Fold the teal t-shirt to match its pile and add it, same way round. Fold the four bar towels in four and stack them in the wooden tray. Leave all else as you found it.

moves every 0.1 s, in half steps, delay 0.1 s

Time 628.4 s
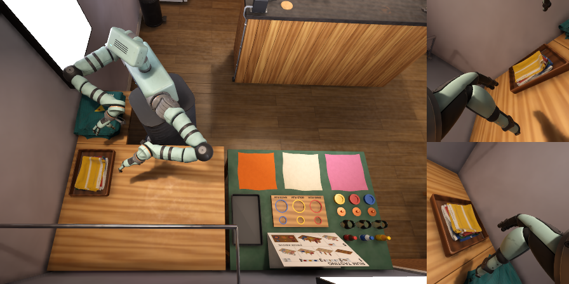C568 R359811388482598490413479454080t512489603i518588605m504590606e328757447 L400813336481598491589521540081t513510603i518413605m503411605e502763342

hold
hold
hold
hold
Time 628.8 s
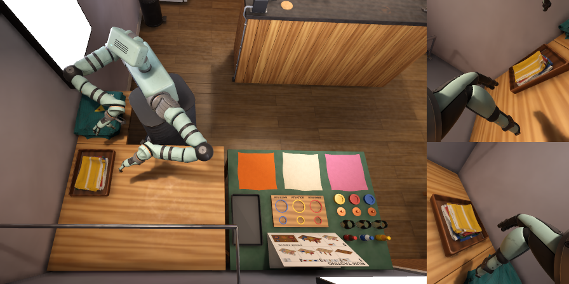C568 R359811388482598490414479454080t512489603i518588605m504590606e328757447 L400813336481598491589521540081t513510603i518413605m503411605e502763342

hold
hold
hold
hold
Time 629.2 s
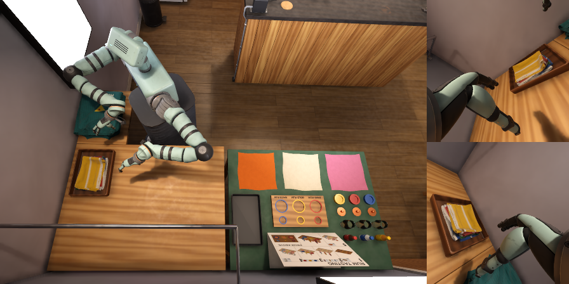C568 R359811388482598490413479454080t512489603i518588605m504590606e328757447 L400813336481598491589521540081t513510603i518413605m503411605e502763342

done
